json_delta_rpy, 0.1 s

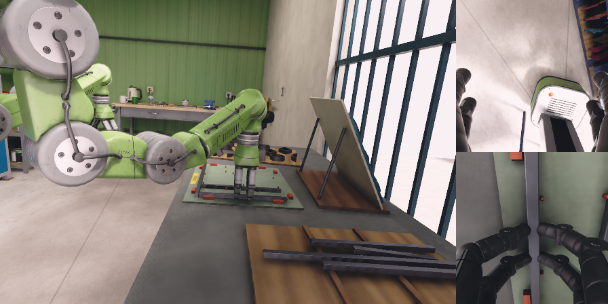R 553 -273 23, 0 0 -100, 82 57 0, 5, tips 18 -8 144, 18 13 144, -18 13 144, -18 -8 144. L 520 382 79, 0 0 -100, 23 -97 0, 126, tips 18 74 147, 18 -74 147, -18 -74 147, -18 74 147. Base. Camera -124 -670 314, 81 55 -21, 57 -82 7

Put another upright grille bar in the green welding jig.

{"right": {"position": {"x": -0.4, "y": 0.9, "z": -0.5}, "grip": 0.00}}
